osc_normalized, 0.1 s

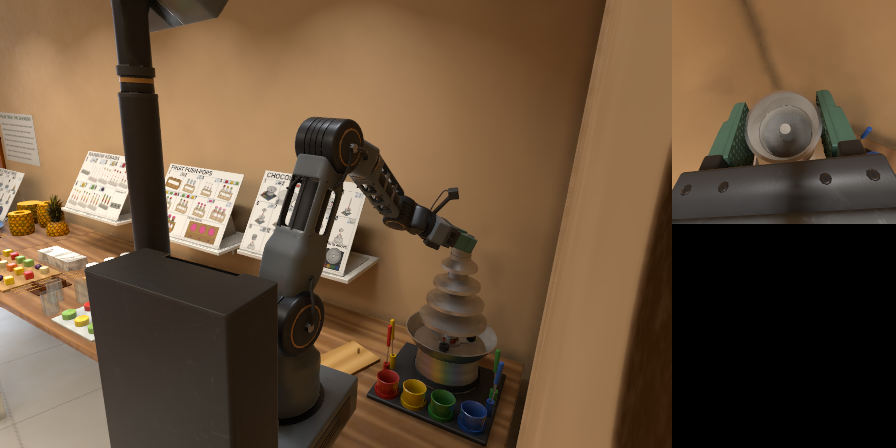R 548 -227 406, 46 -80 -37, -87 -50 0, 57. Base. Camera -481 -359 727, 86 42 -28, 44 -90 4

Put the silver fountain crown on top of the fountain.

[0.000, 0.000, -0.016, 0.000, 0.000, 0.000, 0.00, 0.000, 0.000, 0.000]
